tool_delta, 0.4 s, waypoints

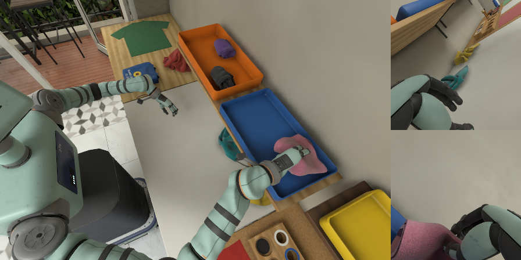R 307 505 212, 69 64 34, 59 -76 25, 6, tips 15 33 103, 18 52 105, 4 52 106. L -125 793 565, 20 96 -18, -90 25 36, 30, tips 12 -18 104, 18 -61 105, 3 -61 105. Base. Camera 1696, 1 86 51, 100 -1 0

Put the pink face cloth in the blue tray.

R503476491518502501494t500515494i498486495m500493496 L499501500500500500501t500500500i500501500m500500500 B500500500
